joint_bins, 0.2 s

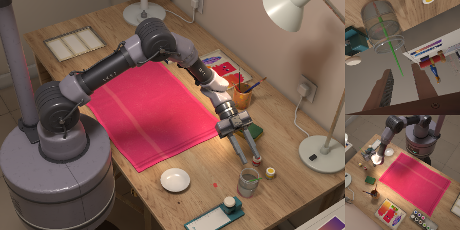R joints 11 56 90 -101 76 -49, 515 -333 147, -7 -89 -45, 97 -16 16, 34. Torso joints 93. Camera -266 -1028 1321, 40 59 -70, 84 -55 2

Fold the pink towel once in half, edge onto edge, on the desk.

122 120 135 139 116 169 79 128
